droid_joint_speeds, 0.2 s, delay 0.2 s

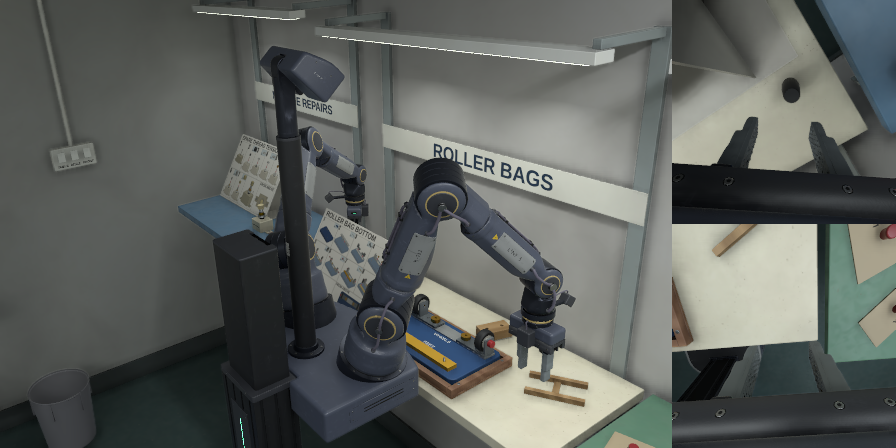R joints 50 6 13 119 -25 45 -21, 292 -421 182, 0 0 -100, 0 -100 0, 50. L joints 30 38 -2 75 -18 57 117, 487 488 141, 0 -1 -100, 65 76 -1, 52. Torso joints 589. Base. Camera -690 -1156 1030, 51 77 -38, 82 -57 -6

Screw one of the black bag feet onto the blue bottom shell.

[0.00, 0.00, 0.00, -0.02, 0.02, 0.02, 0.00, 0.55, 0.02, 0.26, -0.16, -0.06, 0.16, -0.20, 0.50, 0.53, 0.000, 0.000, 0.000, 0.00]
